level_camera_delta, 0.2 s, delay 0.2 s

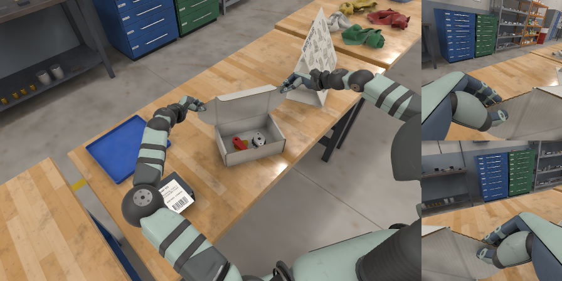R 231 617 767, -81 58 -7, -9 1 100, 5, tips 13 29 105, 18 44 106, 4 49 106, -10 52 102. L -75 612 684, 75 57 32, 39 1 -92, 11, tips 13 -25 104, 18 -50 106, 3 -49 106, -11 -52 102. Base. Camera 814, -5 76 65, 100 7 0

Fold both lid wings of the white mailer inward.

R502500490501519500495t500513496i499490496m500495499r500490500 L503500490500481500489t499494500i500507500m500503499r500506500 B500500500
